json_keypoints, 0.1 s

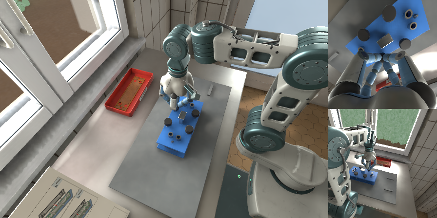R 534 -10 1033, 0 0 -100, 97 23 0, 13, tips 0 -17 157, 15 0 157, 0 15 157, -15 0 157. Base. Camera 380 379 1570, 27 -52 -81, -89 -45 -2
{"arm": {"points": [533.3, -9.2, 1152.5, 517.6, -13.4, 1032.5, 549.6, -6.0, 1032.5], "thumb": [0.0, -16.6, 157.2], "index": [15.2, 0.0, 157.4], "middle": [0.0, 15.3, 157.0], "ring": [-15.3, 0.0, 157.5]}, "base": [0.0, 0.0, 0.000]}

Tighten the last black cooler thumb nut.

{"arm": {"points": [534.0, -9.5, 1152.4, 521.3, -21.0, 1032.5, 545.9, 1.7, 1032.4], "thumb": [0.0, -16.6, 157.3], "index": [16.0, 0.0, 157.8], "middle": [0.0, 15.9, 157.3], "ring": [-16.0, 0.0, 157.8]}, "base": [0.1, 0.0, 0.000]}
